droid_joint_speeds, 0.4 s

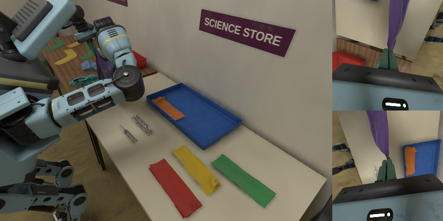R joints 131 22 -72 99 94 -96 -13, 501 -30 311, 23 21 -95, 97 0 23, 2. L joints 147 52 -92 107 108 -86 -36, 503 219 310, 22 -21 -95, -97 2 -23, 2. Torso joints 372. Base. Camera 105 -842 714, 53 58 -62, 75 -66 2

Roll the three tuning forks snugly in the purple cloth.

[-0.05, -0.07, -0.08, -0.26, -0.33, 0.16, -0.27, 0.97, -0.14, -0.11, -0.01, -0.27, -0.27, 0.21, -0.21, 0.97, 0.001, 0.000, 0.000, 0.000]
